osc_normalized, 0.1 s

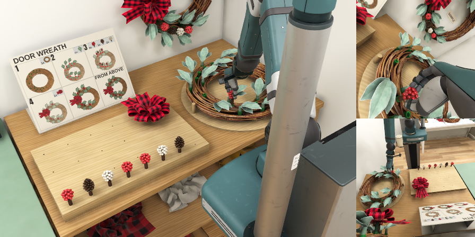R 536 -237 94, -2 -10 -99, 94 -33 1, 26, tips 14 25 124, 24 66 125, 6 66 125. Base. Camera -347 540 940, 66 -40 -64, -54 -84 -3

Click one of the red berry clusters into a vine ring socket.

[0.000, -0.002, 0.019, 0.000, 0.000, 0.000, 0.74, -0.013, -0.097, 0.031, 0.006, 0.047, 0.013, 0.000, 0.047, 0.016, 0.000, 0.000, 0.000]
